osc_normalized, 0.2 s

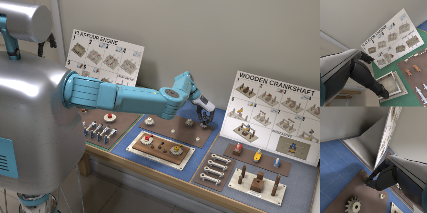R 511 -570 47, 0 0 -100, -11 -99 0, 1, tips 15 33 124, 16 56 126, 6 44 68. L 441 135 316, 0 0 -100, -100 0 0, 96, tips 15 12 123, 21 -106 124, 4 -106 125. Base. Camera -837 -712 1067, 79 21 -58, 27 -96 3

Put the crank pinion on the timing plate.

[-0.018, 0.016, 0.105, -0.002, -0.002, 0.062, 1.00, 0.000, 0.000, 0.000, 0.000, 0.000, 0.000, 0.000, 0.001, -0.006, 0.000, 0.000, 0.000, 0.000, 0.000, 0.000, -1.00, 0.000, 0.000, 0.000, 0.000, 0.000, 0.000, 0.000, 0.000, 0.000, 0.000, 0.000, 0.000]
